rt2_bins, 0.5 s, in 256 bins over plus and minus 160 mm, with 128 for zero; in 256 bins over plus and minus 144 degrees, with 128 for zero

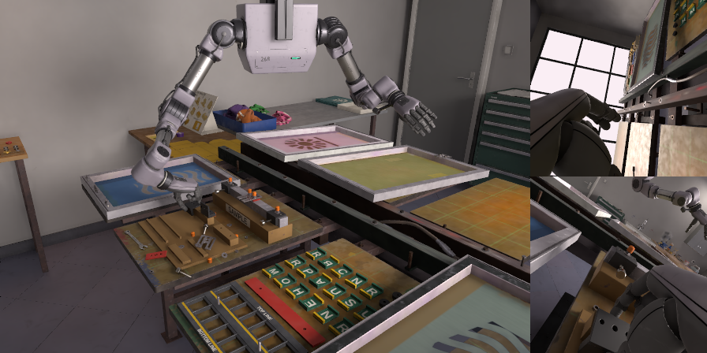R 314 -392 40, -9 25 -96, -20 94 26, 25, tips 15 18 125, 23 72 126, 5 43 75, -11 40 66, -27 37 60. L 427 413 282, 42 53 -74, -90 36 -26, 96, tips 15 12 123, 26 -105 124, 5 -106 125, -16 -106 122, -40 -102 103. Base. Camera 1669 -471 668, -90 23 -36, 25 97 0

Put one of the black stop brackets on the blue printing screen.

0 129 126 135 128 128 128 232 129 133 127 127 124 127 128 128 124 128 128 124 128 128 126 128 128 128 128 128 128 0 128 128 128 128 128 128 128 128 128 128 128 128 128 128 128 128 128 128
